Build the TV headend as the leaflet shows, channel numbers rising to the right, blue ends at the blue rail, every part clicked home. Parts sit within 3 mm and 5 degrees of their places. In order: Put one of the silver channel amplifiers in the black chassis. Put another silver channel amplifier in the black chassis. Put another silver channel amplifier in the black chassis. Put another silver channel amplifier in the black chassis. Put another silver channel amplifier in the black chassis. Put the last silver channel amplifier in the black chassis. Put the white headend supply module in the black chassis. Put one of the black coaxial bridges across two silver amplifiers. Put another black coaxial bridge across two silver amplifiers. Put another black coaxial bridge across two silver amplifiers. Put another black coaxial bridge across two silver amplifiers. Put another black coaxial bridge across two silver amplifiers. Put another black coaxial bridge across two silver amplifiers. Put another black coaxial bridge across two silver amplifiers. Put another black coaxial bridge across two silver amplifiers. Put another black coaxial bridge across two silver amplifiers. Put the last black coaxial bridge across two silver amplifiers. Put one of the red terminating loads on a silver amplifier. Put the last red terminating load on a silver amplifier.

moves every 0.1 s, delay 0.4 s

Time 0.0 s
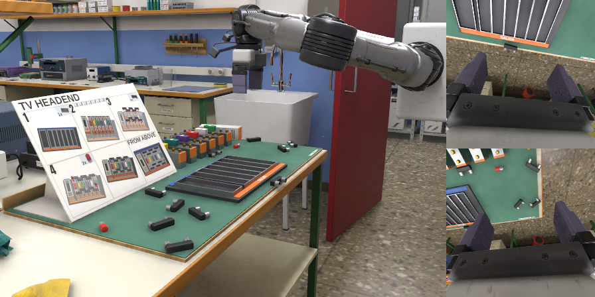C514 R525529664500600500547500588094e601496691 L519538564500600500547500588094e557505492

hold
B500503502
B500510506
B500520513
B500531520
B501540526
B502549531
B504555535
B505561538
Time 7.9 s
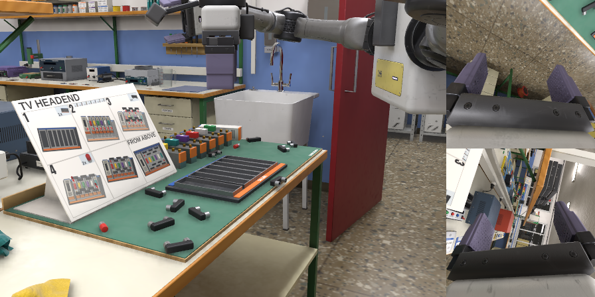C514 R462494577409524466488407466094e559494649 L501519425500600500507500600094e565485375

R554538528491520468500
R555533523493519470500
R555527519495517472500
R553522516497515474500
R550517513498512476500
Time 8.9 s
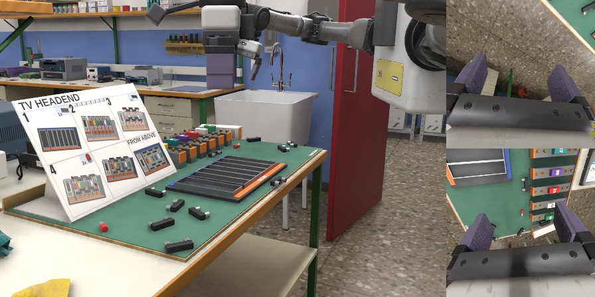C514 R512531607469595497410472534094e586497663 L501519425500600500507500600094e565485375

R516502503501503493500
R510500502501501496500
R504500501500500498500
hold
hold
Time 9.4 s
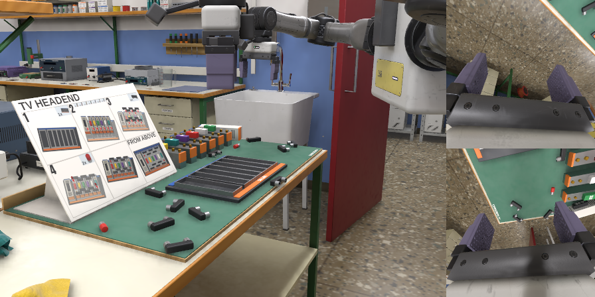C514 R531534611497600499412498547094e592498665 L501519425500600500507500600094e565485375

R494504502500500500466
R487510506
R475519512
R466527516e483503495
R461531519e478503493
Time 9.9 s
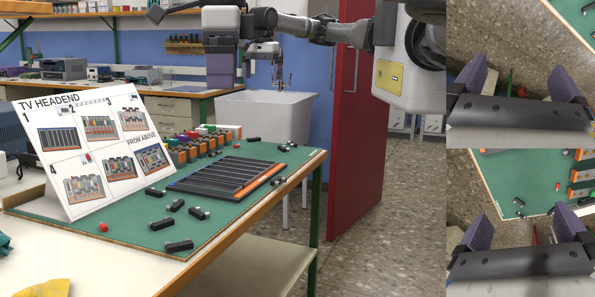C514 R533534611500600500412500547094e593498665 L501519425500600500507500600094e565485375

R459532520
R458533520
R458532520
R458533520
R458533520
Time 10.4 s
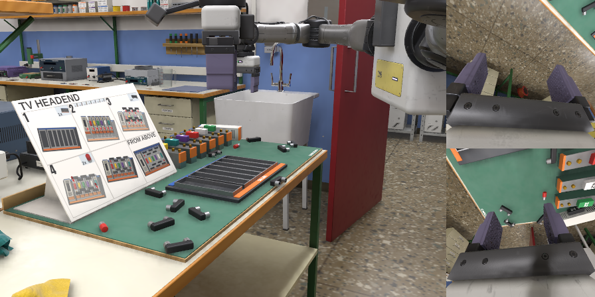C514 R516547619501600500412501547061e586499663 L501519425500600500507500600094e565485375

R458533521
R458532520e466511480
R459531519
R462529518
R472523514
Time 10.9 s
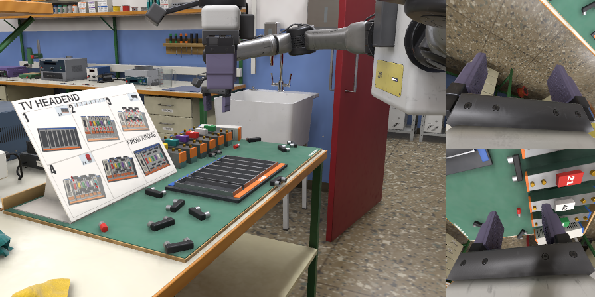C514 R494565629501600500412501547060e572505657 L501519425500600500507500600094e565485375

R482514508
R491506504
hold
hold
hold
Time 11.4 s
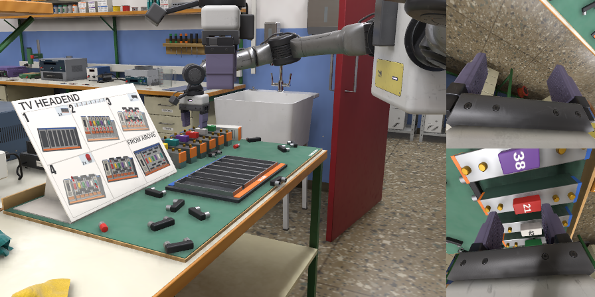C514 R476580638501600500412501547060e555513645 L501519425500600500507500600094e565485375

R499506500
R498513500
R499517500
R500517500
R500510500
R500503500
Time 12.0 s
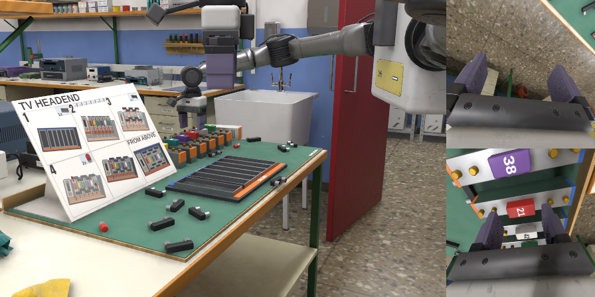C514 R474581638500600500412500547060e553514643 L501519425500600500507500600094e565485375

hold
hold
R501500500500500500473
hold
hold
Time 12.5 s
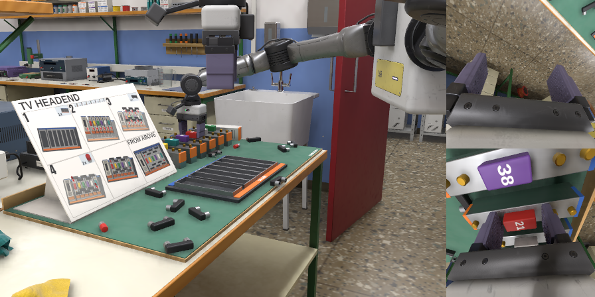C514 R474588638500600500412500547060e552517642 L501519425500600500507500600094e565485375

hold
hold
hold
hold
hold
hold
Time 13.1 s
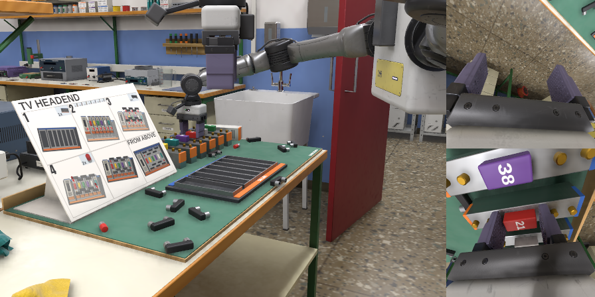C514 R474588638500600500412500547048e552517642 L501519425500600500507500600094e565485375

R500496500
R502490498
R506477493
R511466487e511479514
R516460479500500499500
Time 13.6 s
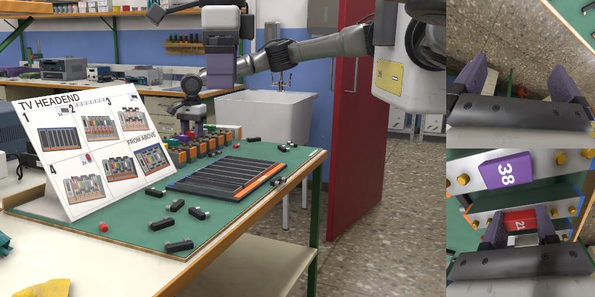C514 R474588638500600500412500547043e552517642 L501519425500600500507500600094e565485375

R520462471
R521467463499500499500
R521473457
R519479453
R518484451499500499500e498492499
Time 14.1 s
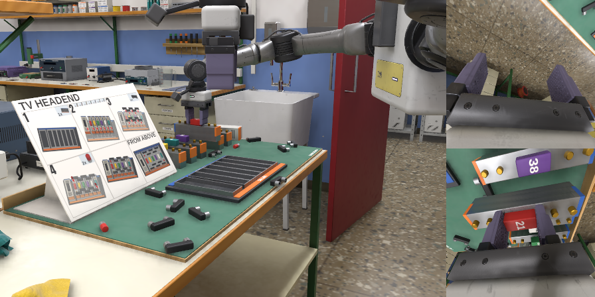C514 R480573631501600500412500547043e557510647 L501519425500600500507500600094e565485375

R517488448e490493493
R516492447e486496490
R514497446e482499486
R513501446499500499500e480501484
R511504446
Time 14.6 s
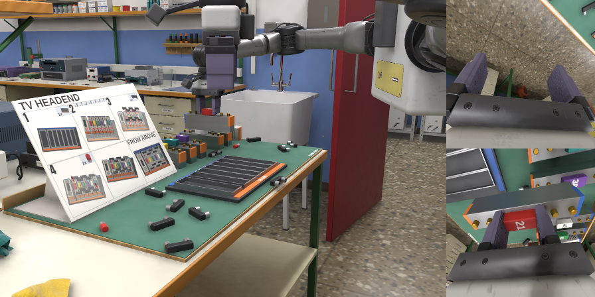C514 R491562608501600499412502547043e560505650 L501519425500600500507500600094e565486375

R509508447499499499500
R507511447
R504514448
R501518449499500499500
R499522452e475511465
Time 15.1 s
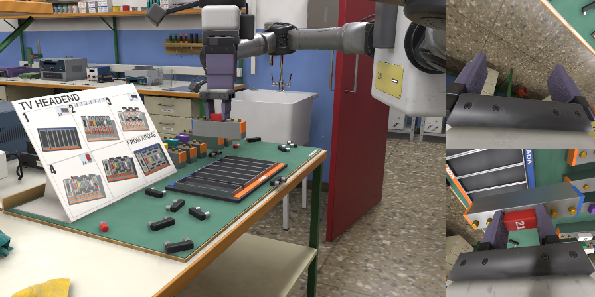C514 R498561582502600499412503547043e551504643 L501519425500600500507500600094e565486375

R496525457
R493524464
R494520476
R496511488
R498504497500500500500
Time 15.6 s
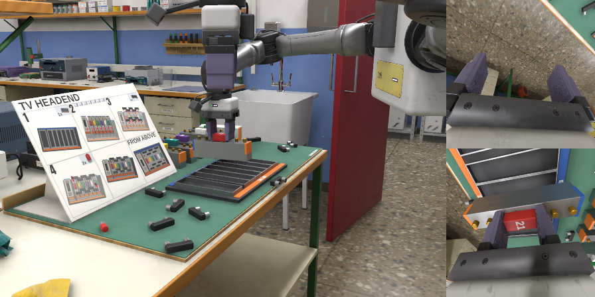C514 R500572552504600498412505547043e537510626 L501518425500600500507500600094e565486375

hold
hold
R500503500500500499500
R500507500
R499506501
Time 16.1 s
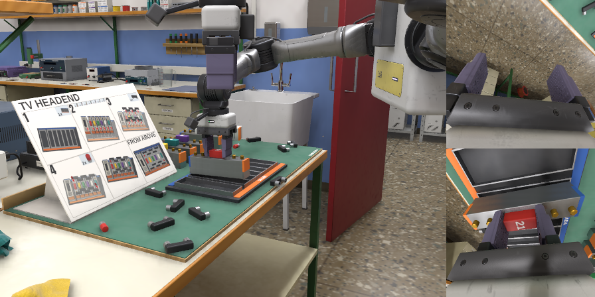C514 R498579543504600498412505547043e532516615 L501519425500600500507500600094e565485375

R497503502
R498503501501500502500
R501505499502500504500
R501508499502500504500
R501509500
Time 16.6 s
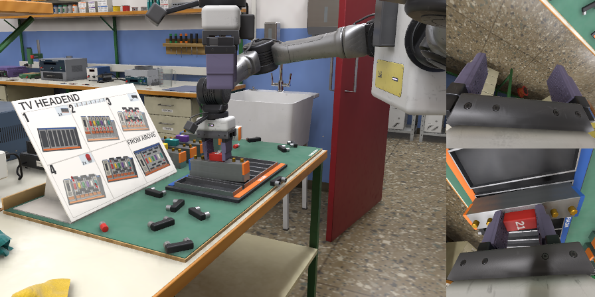C514 R498582543505600498412506547043e532517615 L501519425500600500507500600094e565485375

R501511500
R501516500
R501517500
R501516501
R500507501
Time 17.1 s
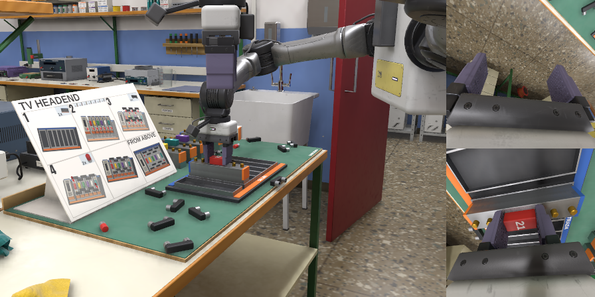C514 R498584543501600500412501547043e532518614 L501519425500600500507500600094e565485375

R500499501
R500498500
R500497500
hold
hold
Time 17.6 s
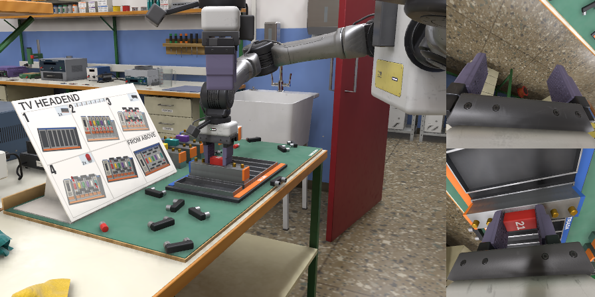C514 R498585543500600500412500547043e532518614 L501519425500600500507500600094e565485375

R500499500500500500500
hold
hold
hold
R500500500500500500517
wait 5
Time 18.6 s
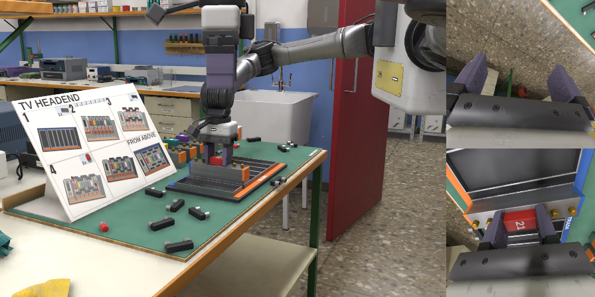C514 R498585543500600500412500547043e532519614 L501519425500600500507500600094e565485375

hold
R500495502
R500489504
R498481511
R495476520
R489478532
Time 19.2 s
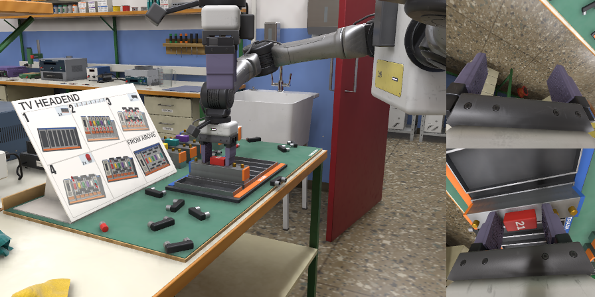C514 R498585543500600500412500547060e532519614 L501519425500600500507500600094e565485375

R483483540
R478491543
R474497543
R471501542e507497510
R469503542e504497506
